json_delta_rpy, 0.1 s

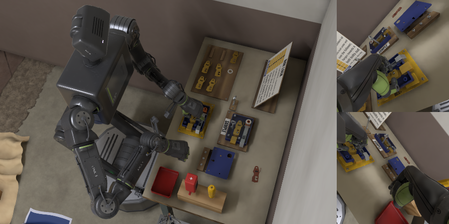R 375 -106 91, 0 0 -100, 91 41 -1, 0, tips 21 44 80, 18 47 124, 6 44 74, -10 40 66, -22 39 60. L 367 102 23, -6 6 -100, -100 1 6, 10, tips 17 -29 106, 18 -65 108, 6 -44 68, -10 -41 60, -22 -40 55. Base. Camera 669 -725 1755, -22 42 -88, 94 33 -7

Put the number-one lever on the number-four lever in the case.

{"right": {"position": {"x": -0.3, "y": 0.3, "z": 0.2}}, "left": {"position": {"x": -0.2, "y": 0.1, "z": -1.0}, "rotation": {"roll": 0.0, "pitch": 0.4, "yaw": -0.1}, "grip": 0.00}}
